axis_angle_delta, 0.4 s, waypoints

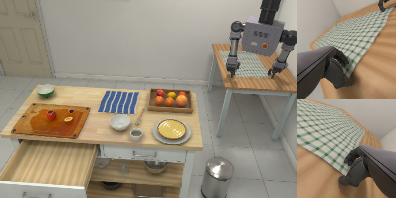R 521 -166 15, -2 4 -100, 81 58 1, 44, tips 15 17 125, 23 76 126, 5 76 124, -11 40 66, -27 38 60. L 314 202 15, 2 -10 -99, -100 0 -2, 44, tips 15 -17 124, 23 -76 125, 5 -75 125, -11 -40 66, -27 -38 60. Base. Camera -2305 -168 1452, 71 39 -58, 49 -87 2

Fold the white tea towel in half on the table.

right position: -0.2 0.0 -0.3; rotation: 0.57 0.79 -0.23 0.3; gripper: 3.3; thumb: 0.0 0.6 0.0; index: -0.1 -0.6 0.0; middle: 0.0 -0.4 0.1; ring: 0.0 0.0 -0.1; little: 0.0 0.0 -0.1
left position: -0.1 0.0 -0.3; rotation: -0.74 0.07 0.67 0.9; gripper: 3.4; thumb: 0.0 -0.5 0.0; index: -0.1 0.6 0.0; middle: 0.0 0.4 0.1; ring: 0.0 0.0 -0.1; little: 0.0 0.0 -0.1
base: 0.0 0.0 0.0
